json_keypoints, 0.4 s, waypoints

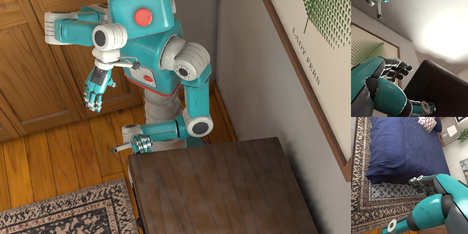R 296 52 1216, 0 0 -100, 100 0 0, 63, tips 10 -8 81, 14 69 82, 3 70 83, -8 70 80, -19 69 68. L 315 143 994, 66 73 19, 27 1 -96, 51, tips 11 0 82, 14 -61 83, 3 -61 83, -8 -62 80, -18 -62 71. Camera 753 570 2335, -39 -27 -88, -49 87 -5
{"right": {"points": [296.3, 52.3, 1336.3, 254.2, 52.2, 1216.5, 337.6, 52.4, 1216.2], "thumb": [9.8, -7.6, 81.3], "index": [13.9, 69.4, 82.1], "middle": [2.6, 69.8, 82.7], "ring": [-8.3, 70.1, 80.3], "little": [-18.6, 68.6, 67.6]}, "left": {"points": [236.1, 55.1, 970.4, 324.5, 143.0, 959.2, 305.2, 142.2, 1027.9], "thumb": [10.5, 0.1, 81.9], "index": [13.9, -61.1, 82.7], "middle": [2.7, -61.3, 82.7], "ring": [-8.2, -61.7, 80.2], "little": [-18.5, -62.1, 70.9]}}

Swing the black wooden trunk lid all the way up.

{"right": {"points": [296.2, 52.0, 1336.4, 254.2, 51.7, 1216.6, 337.6, 51.9, 1216.3]}, "left": {"points": [229.1, 68.8, 1059.4, 294.8, 173.2, 1063.6, 267.0, 172.4, 1114.8], "thumb": [5.7, -18.9, 80.9], "index": [13.8, -61.2, 82.7], "middle": [2.7, -61.0, 82.7], "ring": [-8.2, -61.6, 80.2], "little": [-18.6, -63.2, 71.0]}}
